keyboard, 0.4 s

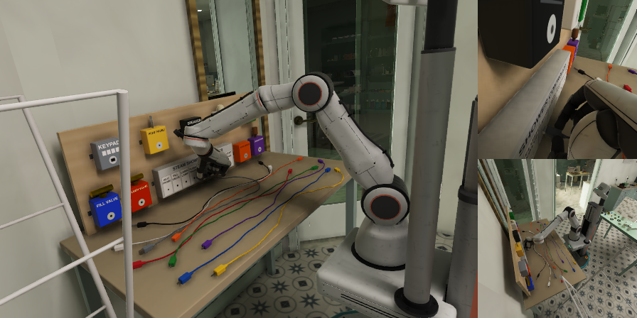R -180 436 1183, -34 89 29, 65 0 76, 1, tips 22 51 154, 26 82 157, 9 64 90, -15 61 80, -31 60 72. Base. Camera 485, -3 30 95, 99 10 0

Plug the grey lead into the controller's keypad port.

> a7 w5 x1 ring 0 0 -2
